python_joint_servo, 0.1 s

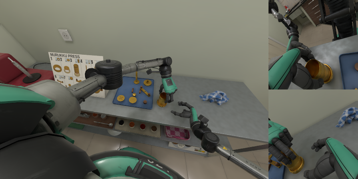R joints 34 59 -78 114 -37 -33 168, 456 -94 53, 36 79 -49, 91 -42 0, 67, tips 15 7 125, 24 89 126, 6 90 125, -10 40 65, -21 39 59. L joints 76 7 -85 43 112 -88 -107, 493 -3 75, 0 -1 -100, 76 65 -1, 54, tips 21 -11 124, 23 -81 125, 4 -79 124, -10 -43 56, -22 -42 51. Torso joints 307. Base. Head 23 46. Camera 102 31 559, 59 27 -76, 39 -92 -3
right.servo_j([0.602, 1.035, -1.359, 1.982, -0.651, -0.574, 2.939])
right.gripper.move(0.067)
right.move_thumb(0.015, 0.007, 0.125)
right.move_index(0.024, 0.089, 0.126)
right.move_middle(0.006, 0.090, 0.125)
right.move_ring(-0.010, 0.040, 0.065)
right.move_little(-0.021, 0.039, 0.059)
left.servo_j([1.324, 0.116, -1.491, 0.751, 1.963, -1.537, -1.870])
left.gripper.move(0.054)
left.move_thumb(0.021, -0.011, 0.124)
left.move_index(0.023, -0.081, 0.125)
left.move_middle(0.004, -0.079, 0.124)
left.move_ring(-0.010, -0.043, 0.056)
left.move_little(-0.022, -0.042, 0.051)
torso.move(0.307)
base.move(0.000, 0.000, 0.000)
head.move(0.401, 0.800)

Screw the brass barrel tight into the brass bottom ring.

right.servo_j([0.601, 1.033, -1.359, 1.981, -0.652, -0.574, 2.940])
right.gripper.move(0.076)
right.move_thumb(0.015, 0.001, 0.124)
right.move_index(0.024, 0.092, 0.125)
right.move_middle(0.006, 0.092, 0.125)
right.move_little(-0.021, 0.039, 0.060)
left.servo_j([1.353, 0.156, -1.467, 0.825, 1.967, -1.558, -1.813])
left.gripper.move(0.069)
left.move_thumb(0.018, -0.002, 0.124)
left.move_index(0.023, -0.090, 0.125)
left.move_middle(0.005, -0.090, 0.124)
left.move_ring(-0.010, -0.043, 0.059)
left.move_little(-0.022, -0.041, 0.052)
